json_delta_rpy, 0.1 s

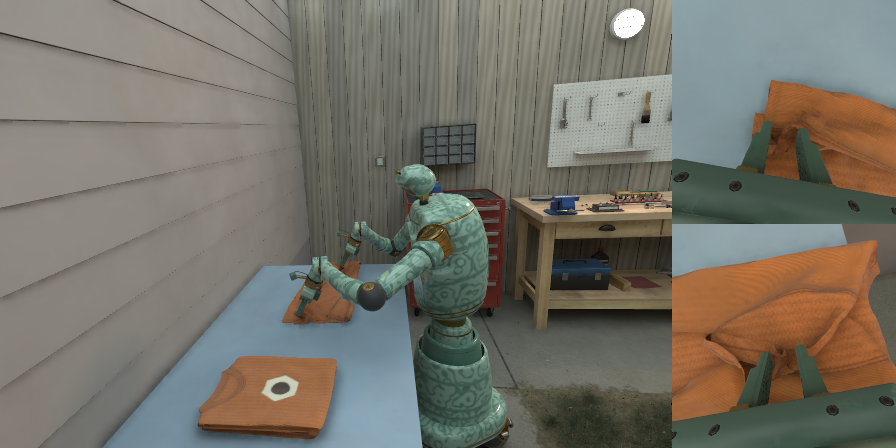R 506 -232 57, 50 1 -86, 1 -100 0, 28. L 625 229 42, 47 1 -88, 0 -100 -1, 29. Base. Camera 269 1466 723, 14 -96 -25, -99 -13 -7

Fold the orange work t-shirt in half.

{"right": {"position": {"x": -4.7, "y": -1.0, "z": 11.9}, "rotation": {"roll": -0.4, "pitch": 0.3, "yaw": 0.5}, "grip": 0.30}, "left": {"position": {"x": -4.0, "y": 0.4, "z": 12.2}, "rotation": {"roll": -0.1, "pitch": 0.1, "yaw": -0.5}, "grip": 0.31}}
